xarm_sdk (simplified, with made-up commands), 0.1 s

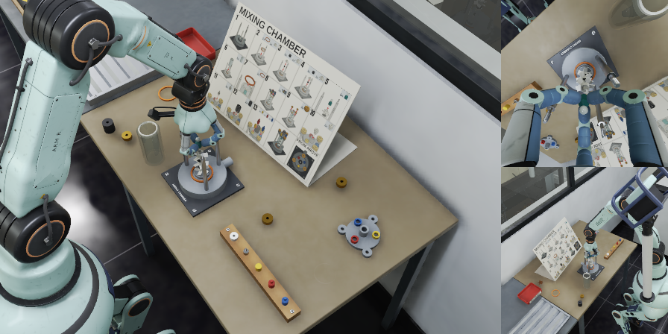R 375 103 150, 0 0 -100, 88 47 0, 11, tips 0 -14 132, 11 6 132, -12 7 132. Base. Camera -9 -684 1235, 33 49 -81, 82 -57 -1
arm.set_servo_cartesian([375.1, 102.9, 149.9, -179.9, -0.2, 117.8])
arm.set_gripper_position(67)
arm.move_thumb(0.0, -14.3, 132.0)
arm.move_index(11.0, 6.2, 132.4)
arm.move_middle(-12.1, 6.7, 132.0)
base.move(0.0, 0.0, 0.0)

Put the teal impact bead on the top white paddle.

arm.set_servo_cartesian([375.6, 104.4, 139.3, -180.0, 0.0, 117.9])
arm.set_gripper_position(0)
arm.move_thumb(0.0, -12.6, 130.5)
arm.move_index(7.2, 4.3, 130.3)
arm.move_middle(-8.3, 5.0, 130.0)
base.move(-0.1, -0.2, 0.0)
